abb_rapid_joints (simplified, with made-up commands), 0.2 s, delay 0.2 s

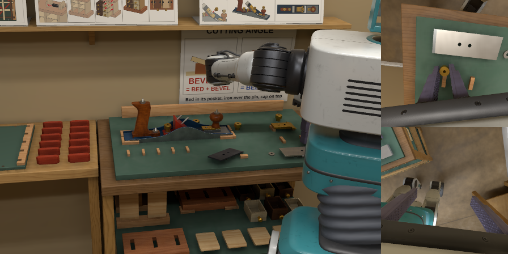R joints 122 55 -80 129 -51 105 -98, 269 -200 302, 0 0 -100, 0 -100 0, 128. L joints 68 36 -76 110 73 -96 -67, 409 129 39, 0 -1 -100, -67 74 0, 23. Torso joints 360. Base. Camera -977 162 682, 88 23 -42, 27 -96 4
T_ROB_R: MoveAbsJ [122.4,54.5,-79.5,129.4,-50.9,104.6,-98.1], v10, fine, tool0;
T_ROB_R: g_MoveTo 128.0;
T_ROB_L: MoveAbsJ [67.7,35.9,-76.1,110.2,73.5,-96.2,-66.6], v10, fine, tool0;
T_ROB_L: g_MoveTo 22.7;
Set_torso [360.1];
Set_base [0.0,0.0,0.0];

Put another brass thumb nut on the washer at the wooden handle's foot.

T_ROB_L: MoveAbsJ [69.0,35.8,-75.1,110.6,75.1,-97.7,-66.2], v80, fine, tool0;
T_ROB_L: g_MoveTo 0.0;
Set_base [0.1,0.1,0.0];
